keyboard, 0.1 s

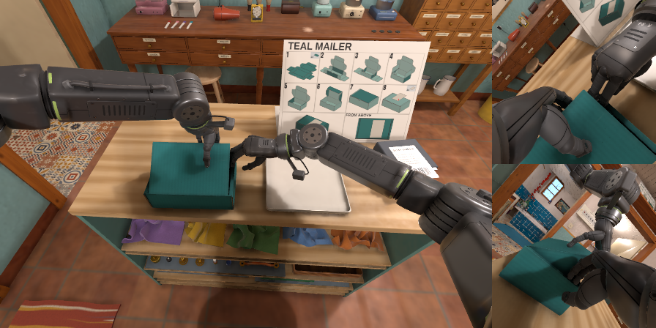R -17 480 400, -54 84 7, -83 -54 10, 22, tips 12 22 105, 20 57 106, 5 56 105, -8 34 55, -18 33 50. L -91 445 401, -4 95 -31, -12 -31 -94, 62, tips 12 -3 104, 18 -78 105, 3 -77 105, -11 -74 102, -23 -76 91. Base. Head 0 50. Camera 1380, 0 77 64, 100 0 0

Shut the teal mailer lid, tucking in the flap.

R> x1 L> x17
